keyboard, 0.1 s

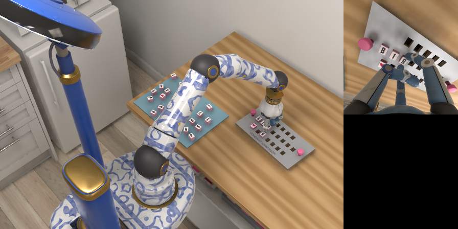R 314 1473 1183, -3 100 4, 62 5 -79, 32, tips 0 29 102, 18 10 150, -20 11 150. Base. Camera 1513, -3 76 65, 100 5 0

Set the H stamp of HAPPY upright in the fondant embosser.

> z4 middle -1 0 0
